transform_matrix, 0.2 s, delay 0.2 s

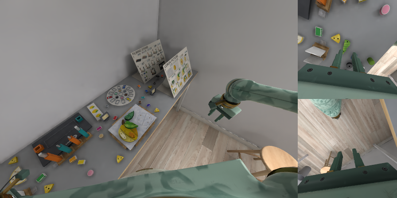R 334 -399 192, 0 -1 -100, 93 36 -1, 32. L 116 454 97, -1 0 -100, -54 -84 1, 29. Base. Head -8 50. Camera 114 -11 668, 63 -9 -77, -14 -99 0
right matrix: -0.360 0.933 -0.003 0.334 0.933 0.360 -0.008 -0.399 -0.007 -0.006 -1.000 0.192; gripper: 0.032
left matrix: 0.841 -0.541 -0.008 0.116 -0.541 -0.841 -0.003 0.454 -0.005 0.007 -1.000 0.097; gripper: 0.029
base: 0.000 0.000 0.000
head: -0.141 0.874

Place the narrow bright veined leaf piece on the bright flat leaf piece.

right matrix: -0.360 0.933 -0.003 0.333 0.933 0.360 -0.008 -0.399 -0.007 -0.006 -1.000 0.192
left matrix: 0.841 -0.541 -0.007 0.116 -0.541 -0.841 -0.002 0.454 -0.005 0.006 -1.000 0.088; gripper: 0.039
base: 0.000 0.000 0.001
